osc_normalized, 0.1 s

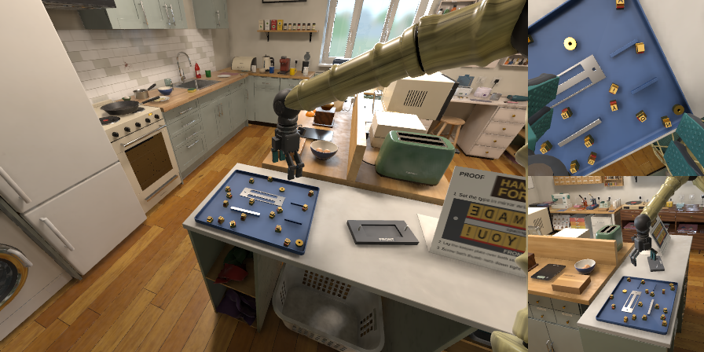R 755 -85 1092, 0 -5 -100, -93 -38 2, 112. Base. Camera 138 0 1506, 81 0 -59, -1 -100 0

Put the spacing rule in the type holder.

[0.008, 0.119, -0.078, 0.003, 0.003, -0.106, -1.00, 0.000, 0.000, 0.000]
